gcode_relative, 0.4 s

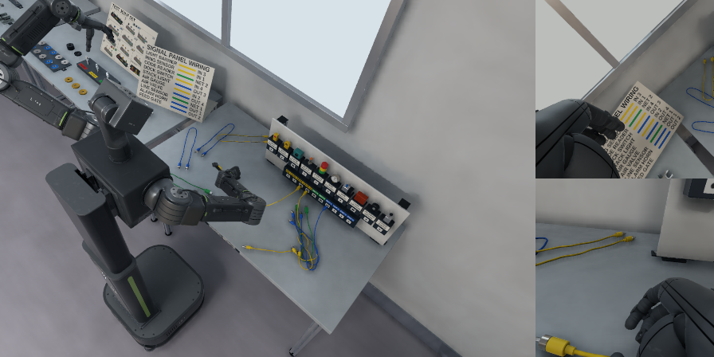R 529 -8 27, 14 57 -81, 97 -23 0, 15, tips 14 20 91, 14 58 91, 5 37 63, -8 34 55, -18 33 50. L 289 445 587, 0 0 -100, -100 0 0, 81, tips 13 10 103, 18 -89 104, 3 -90 105, -11 -90 102, -24 -88 86. Base. Camera -246 -717 1390, 52 32 -79, 65 -75 13

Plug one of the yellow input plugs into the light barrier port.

T1 G91 G1 X2.9 Y38.6 Z-2.9 A-0.1 B-2.0 C3.7 S14.8
T2 G91 G1 X-0.1 Y-0.4 Z0.2
